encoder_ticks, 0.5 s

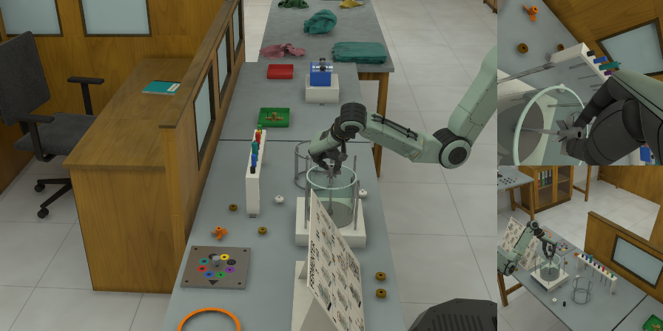R joints -20 22 99 -41 -108 15, 599 51 238, -29 -39 -87, 91 -40 -12, 5, tips 19 40 148, 21 74 150, 8 54 76, -14 51 68. Torso joints 749. Base. Camera 627 1683 1151, 12 -86 -49, -99 -13 -3
1817,2297,3175,1578,820,2221,5,19,40,148,21,74,150,8,54,76,-14,51,68,749,0,0,2048

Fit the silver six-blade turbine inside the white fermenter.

1804,2275,3175,1555,852,2248,0,21,53,144,23,59,145,8,54,77,-14,51,68,749,0,0,2048
